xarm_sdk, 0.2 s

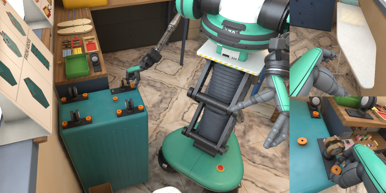R 199 -436 732, 25 4 -97, 21 -98 1, 10, tips 17 28 125, 16 62 125, 7 44 67, -10 41 59, -21 40 54. L 483 212 1110, 59 -40 -70, -36 -91 21, 96, tips 15 12 123, 21 -106 124, 4 -106 125, -13 -107 122, -28 -104 102. Base. Camera 944 231 1568, -58 -45 -68, -60 80 -2
right.set_servo_cartesian([198.6, -435.9, 732.0, 179.5, -14.5, 12.4])
right.set_gripper_position(88)
right.move_thumb(17.2, 28.1, 124.5)
right.move_index(15.9, 62.0, 124.9)
right.move_middle(6.5, 44.0, 66.6)
right.move_ring(-9.9, 40.6, 58.7)
right.move_little(-21.5, 40.2, 53.6)
left.set_servo_cartesian([483.1, 211.6, 1109.6, 163.5, -42.9, -10.5])
left.set_gripper_position(850)
left.move_thumb(15.1, 12.0, 123.1)
left.move_index(21.1, -105.6, 124.2)
left.move_middle(4.0, -106.2, 125.3)
left.move_ring(-12.6, -106.9, 121.5)
left.move_little(-28.1, -104.4, 102.2)
base.move(0.0, 0.0, 0.0)

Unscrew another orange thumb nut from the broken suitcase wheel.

right.set_servo_cartesian([197.9, -436.1, 731.7, 179.6, -14.9, 16.9])
right.set_gripper_position(73)
right.move_thumb(16.2, 27.1, 124.5)
right.move_index(14.9, 62.0, 124.9)
right.move_middle(6.5, 44.0, 67.8)
right.move_ring(-9.9, 39.6, 60.7)
right.move_little(-21.4, 40.2, 54.8)
left.set_servo_cartesian([483.2, 211.1, 1109.3, 163.6, -42.8, -10.5])
